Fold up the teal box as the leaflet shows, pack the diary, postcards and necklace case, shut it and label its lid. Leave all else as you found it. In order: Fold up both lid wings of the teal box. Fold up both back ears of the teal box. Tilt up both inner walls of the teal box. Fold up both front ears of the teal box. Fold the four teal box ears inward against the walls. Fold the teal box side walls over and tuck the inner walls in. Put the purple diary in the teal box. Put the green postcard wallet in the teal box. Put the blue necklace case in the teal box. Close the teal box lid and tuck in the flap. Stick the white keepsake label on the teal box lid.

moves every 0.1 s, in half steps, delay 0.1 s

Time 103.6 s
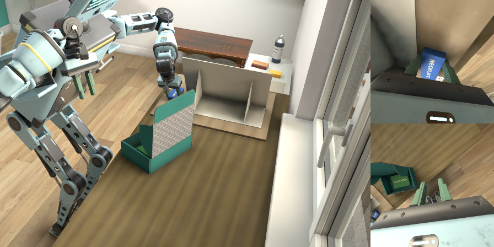C534 R436665516525594477432500427029e375650480 L506750674525593528407515533053e485671729

L484466499
L471442492e495474507
L456424486
L453418469
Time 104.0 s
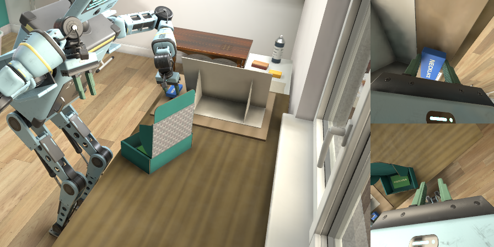C534 R436665516525594477432500427029e375650480 L502744673525593527407515533053e484668731

L461422448502500502500
L471428429503502505500
L479432419503502505500
L482438413501502504500e544452407
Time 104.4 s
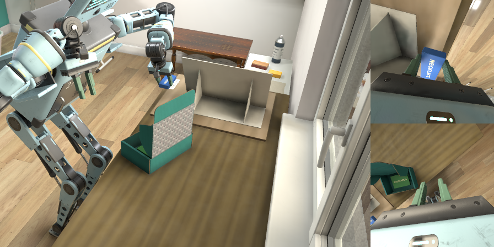C534 R436665516525594477432500427029e375650480 L493727663524593528407513534053e489661722

L482442411501502504500e537450403
L484446412501502504500e527454401
L487448406501502504500e521458400
L490452404499506504500
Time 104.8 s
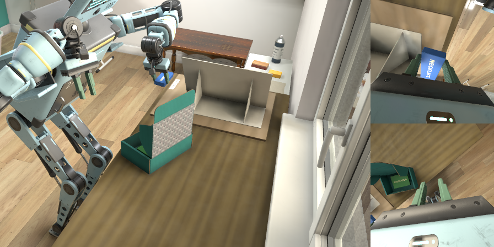C534 R436665516525594477432500427029e375650480 L490714644521593529407510536053e497651701

L490456400497512504500
L493462399498516502500
L495466397498518500500
L495472395498518502500e491482407
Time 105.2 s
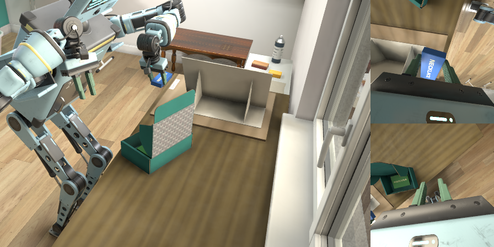C534 R436665516525594477432500427029e375650480 L487704623521594527410508543053e499644681

L495478395498518502500e487484410
L495490395496520499500e485496410
L495510395496520499500e484510412
L494536403496518497500e483522415
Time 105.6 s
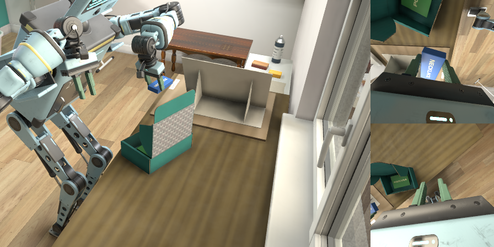C534 R436665516525594477432500427029e375650480 L486699600524594523417508555053e497642660

L494560413497516493500e484532422
L493576427498514491500e484538432
L494586438497514493500
L503588442497512493500
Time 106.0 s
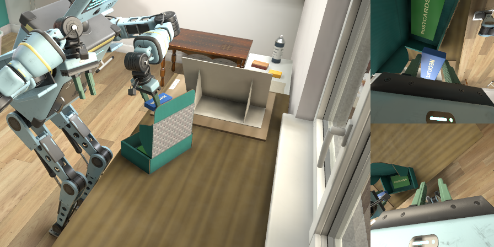C534 R436665516525594477432500427029e375650480 L485710581530594519424511564053e493648642

L519582441497510495500
L532568447498506498500
L536548460
L529526477
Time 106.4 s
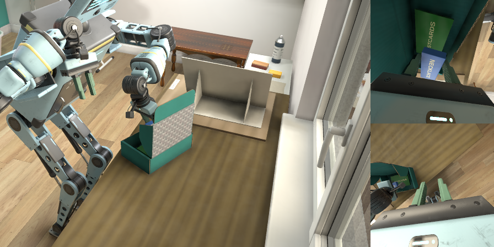C534 R436665516525594477432500427029e376650480 L488727568533593516429514569053e490659632

L516512491
hold
hold
hold
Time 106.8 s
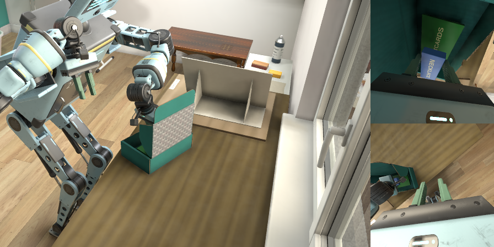C534 R436665516525594477432500427029e376650480 L492731565534593515429514569053e489662630

hold
L502512502503498505500
L504528503506496511500e497518493
L504548503506496511500e496526491
L502560502503498505500
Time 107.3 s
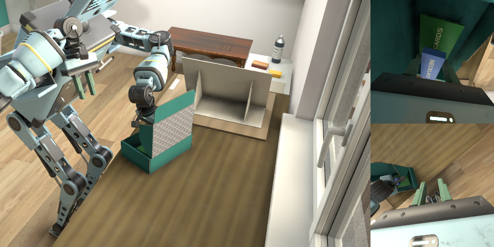C534 R436665516525594477432500427029e375650480 L492734565530594518428510568053e488664629

L500552502502498502500
L500532500
L502516500
L500512502
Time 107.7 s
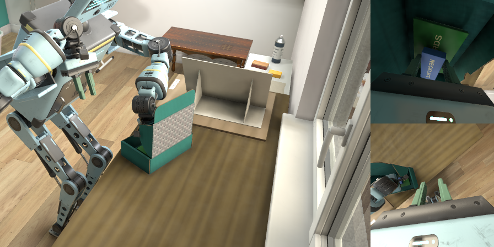C534 R436665516525594477432500427029e375650480 L492744566526594520426507567053e488670628

L500506500
L500504500500500500514
hold
hold
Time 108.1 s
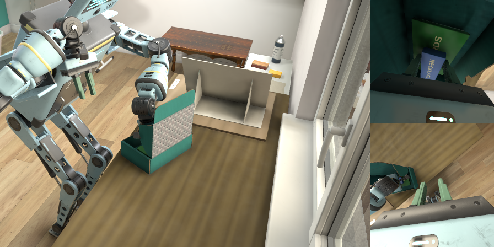C534 R436665516525594477432500427029e375650480 L492745566527594519427507568056e488671627

hold
hold
hold
R504508503500492502510 L500476500
R507514505501482506500 L498448502
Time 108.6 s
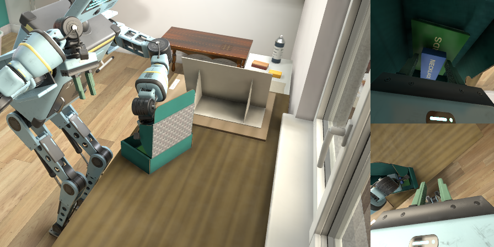C534 R436665516525594477432500426029e375650480 L492746566527594520427507568067e488672627

R511522506500474508500 L485426513
R515528507500468508500 L473416525500500500467e512444523
R515530509502464511500 L474408532498500502500e516438536
R515528509502462511500 L484406532493500505500e518440546
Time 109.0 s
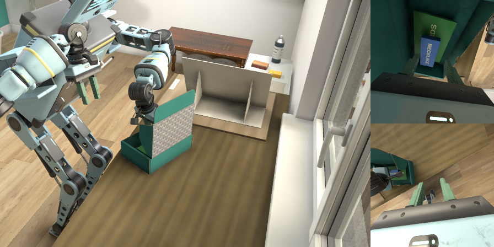C534 R439670517523596483449497414039e376653479 L488729569527594519427507568055e490663631

R515530509502464511500 L506406522487500506500e519446552
R515530509500464510500 L524404511482500507500e517454552
R515528509500464510500 L534402504482502507500e513458551
R515530509502464511500 L536400503482502507500
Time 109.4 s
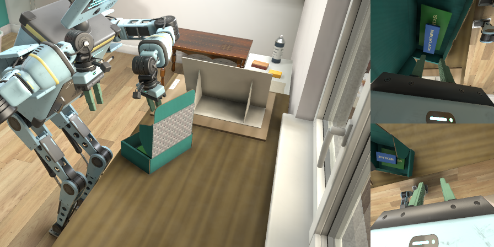C534 R442677519519598490475495403039e378655479 L490708573523597508427512567034e493651642

R513530509502464511500 L536400501480500506500
R513530509500464510500 L538402501480500506500
R513530509500466510500 L541406498480502506500
R515530507502464511500 L551412491480502506500e498476522
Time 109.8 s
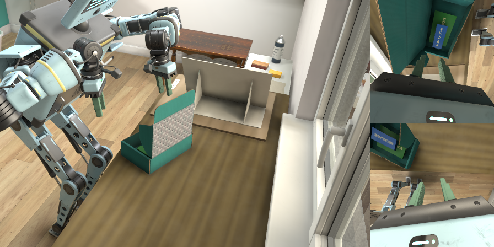C534 R445683521513599495503495400039e382658479 L498686574518598494427518566034e495644652

R515528507502464511500 L568444476487500504500e492484490
R513528507500464510500 L579478460e486498457
R513530507500464510500 L569502458
R513530507502466511500 L551508467
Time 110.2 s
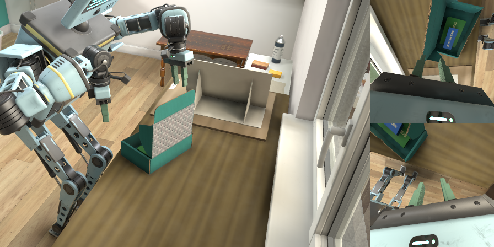C534 R448690523506600499530497405039e386661479 L513676568515598486426521564034e494641650

R511522506500472508500 L528508483
R507516505501480506500 L509504494
R502508502500490502500e504496501
R500502500500496500500
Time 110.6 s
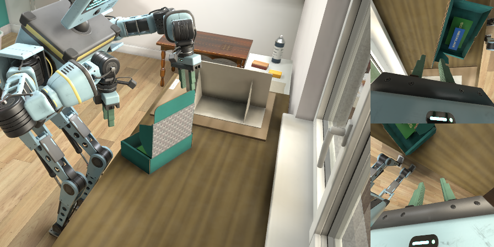C534 R450694524500600500547500412039e391663480 L518677565516598486426521565034e492643644

hold
hold
hold
R500498500 L500498500
R500488500e512514502 L498486500e506522491
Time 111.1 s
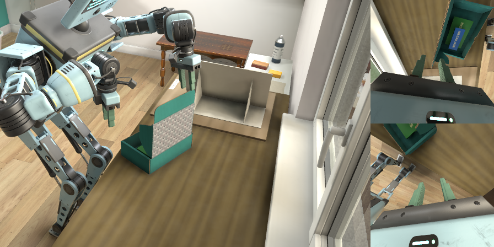C534 R450694524500600500548500412039e391662480 L518677565516598486426521564034e492642644

R500470500e519520506 L498466500e507534483
R500456500e521512508 L500456500e500524478
R500454500e515494509 L502454500500500500500e492510476
R500464500e507482507 L500466500e490508476
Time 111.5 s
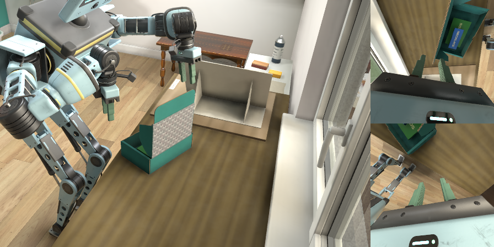C534 R450687524501600500548500412039e394665481 L518669565516598486427521564034e492646641

R500480500e501482504 L500482500e490516478
R500498500 L500502498e494524480
hold
L500500500500500500500
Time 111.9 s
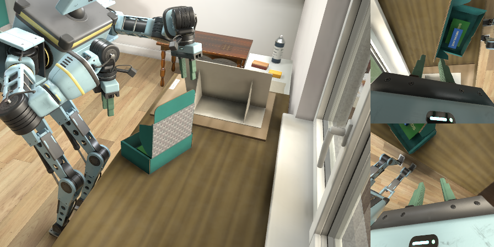C534 R450683524500600500548500412039e394662482 L518666564516598486427521565034e490650637

hold
hold
L500512500502500500500e503496507
L498528500502500502500e506502509
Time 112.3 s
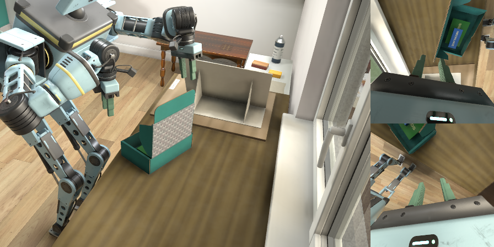C534 R450683524500600500548500412039e394662482 L518666564516598486427521565034e490650636

L498540502503500505500e508506514
L496550501503500505500e508512512
L496556501505500505500e505522505
L496554499507500507500e499524494
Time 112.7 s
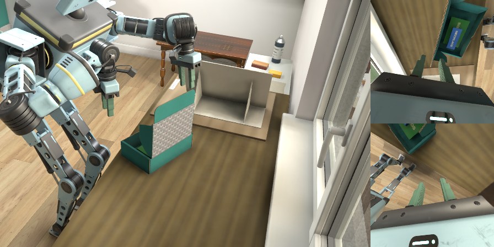C534 R450683524500600500548500412039e394662482 L517676565513599489426517565034e492652639

L496558499510500512500e495520485
L498552500513500517500e486514477
L500542500512500514500
L500532500508500510500
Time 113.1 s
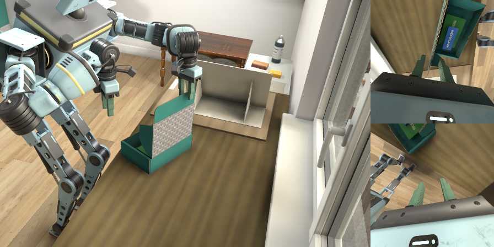C534 R450683524500600500548500412039e394662482 L517687565503600497425504566034e491656636

L500516500505500505500
L500504500
hold
L500500500500500500466
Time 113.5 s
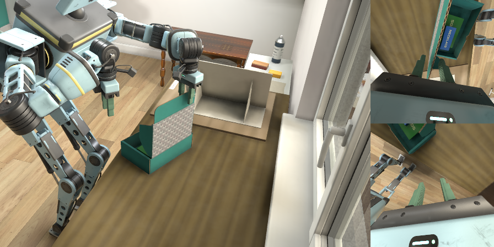C534 R450683524500600500548500412039e394662482 L517691565500600500425500566034e489657633

hold
L500500500
hold
hold
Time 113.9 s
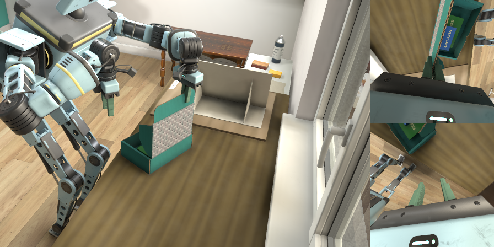C534 R450683524500600500548500412039e394662482 L517691564500600500425500566003e489657633

hold
hold
L500502502495500493500
L497502504488500488500
L497504504483500481500
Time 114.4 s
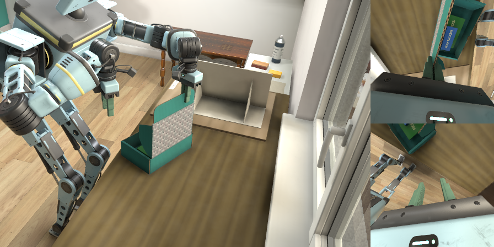C534 R450683524500600500548500412039e394662482 L517691565503600497425504566002e490658634

L497504504479500474500
L495506503475502471500
L495506503475500471500
L497508504475500471500
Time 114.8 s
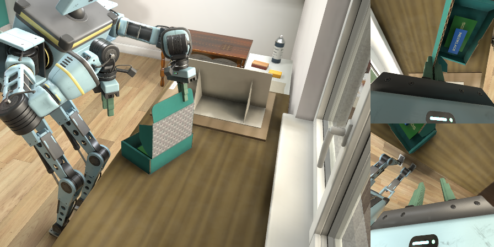C534 R450683524500600500548500412039e394662482 L516691566521596481428528564002e496664646

R504500501500500500520 L498508502473500470500
R517504507500496500500e513492505 L498510502473500470500
R534506517500492502500e529484510 L498510502473500470500
R552508526500490500500e542474516 L498510502475500471500
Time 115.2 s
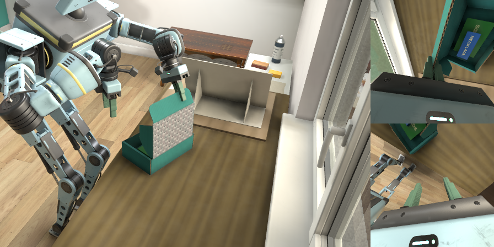C534 R452684525500600500550500413059e395661482 L515692567541584464437554556002e499670657

R565512533500488500500e551466522 L500512502475500471500
R569512533500486500500e550462524 L500512500475500473500
R571512536500486500500e554466529 L500514500475500473500
R571512536500486498500e553466532 L500514500475502473500
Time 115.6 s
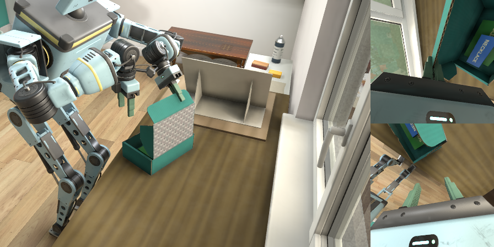C534 R466686532499600500558501418059e406655487 L514693567558565450451576543002e499677666

R571512534500486498500e554472537 L500514500477502473500
R569512533500486500500e554484539 L500514500477502473500
R569514533500486500500e559500544 L500514500477502473500
R571512534500484498500e558502548 L502516498477500473500
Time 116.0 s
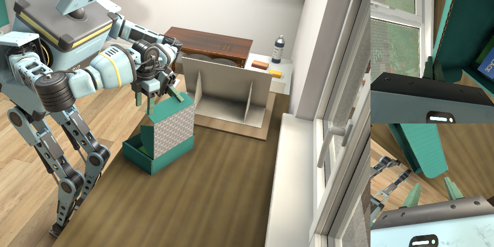C534 R481689539499600500566501425059e418649495 L513695568569540440470592527002e497685672

R571514534500484498500 L502516498477502473500
R563518530498488498500 L502516498477502473500
R552528524498490500500 L502516498476502475500
R537532511 L502516498476500475500
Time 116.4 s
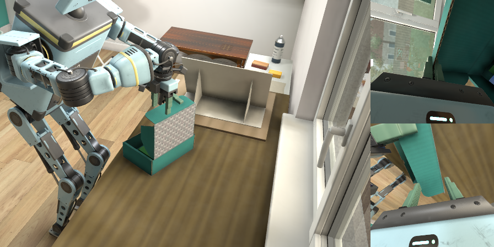C534 R495693546500600500574500432059e430650505 L514696568575512435491599508002e493695677

R518536501 L503516496476500475500e482538507
R507530495 L505516497477500473500
R505520497 L505516497478500475500
R504510499 L502512498488500488500
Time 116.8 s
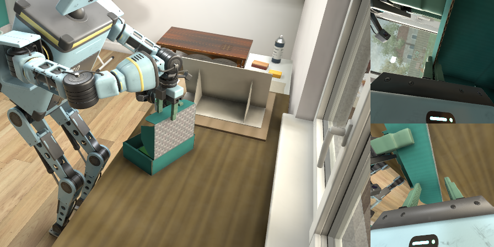C534 R499699546500600499575500433059e433654508 L514698567574484435512599489002e489704678

L502508498498500498500
hold
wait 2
R500506500
R500510502500502500500 L502508498502500502524
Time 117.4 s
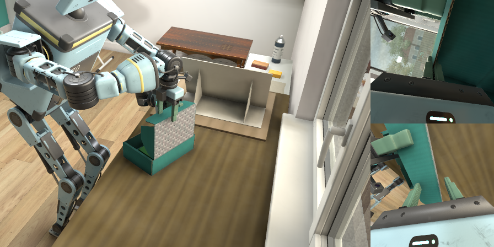C534 R499700547500600499575500433059e433654508 L514699567573478435516598486002e487706678

hold
hold
hold
hold
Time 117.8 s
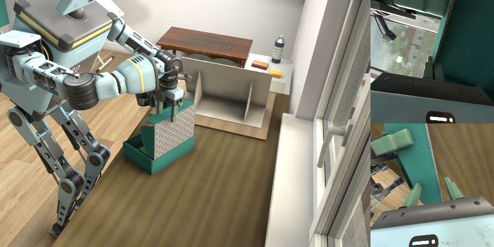C534 R499701547500600499574500433059e433655508 L514699567573478435517598486002e487706678

hold
L497500504
L482502519
R500504500500502500494 L468504539500502500500
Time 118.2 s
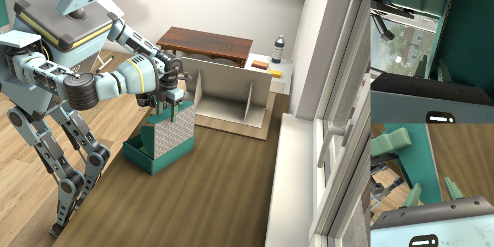C534 R499701547500600500574500433059e433655508 L514700567573479435516598487026e487707678

R500508502 L464506562e493500560
R500514502500500500484 L473504580500502500500e493492578
R502522500 L505500593e496478595
R505528497500500500489 L537494597e497464603
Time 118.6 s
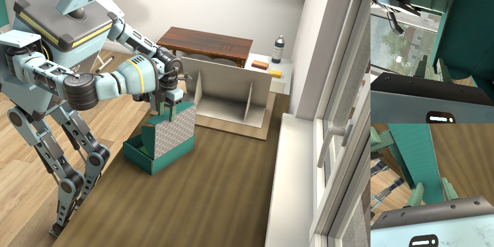C534 R499702547499600500574500433044e433655508 L507700580572480434515598487026e486707690

R507528493 L550484593498500500500e493452600
R507530493500500500490 L549478587496500501500e487452589
R508526491 L539478564485496505500e485476556
R508522491498502500493 L526480544471490511500e490500522
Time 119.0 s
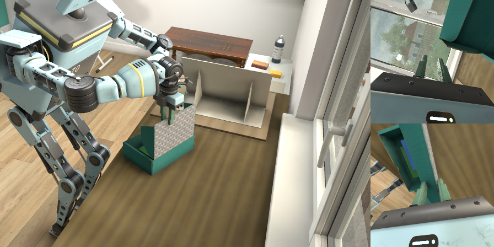C534 R500706546500600500574501433024e433657508 L516697600572479434515598485026e484698712

R507516493 L520480532467488514500
R505512495500500500500 L519476528465488514500
R503510496 L521474530464488516500
R500508498500500500513 L521474528464488516500
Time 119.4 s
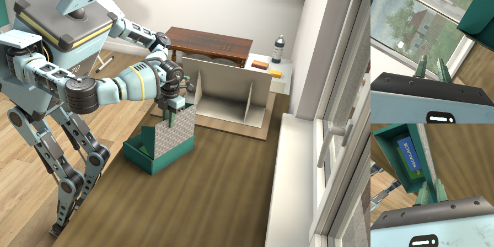C534 R501709545500600500574500433018e434659508 L521693608579472445508593464026e482699715

R495502503 L519476528467488514500
R488496510498500500513 L517474528467488514500
R483490515 L517474530465488514500e501506492
R478490520500502500506 L519476528465490514500
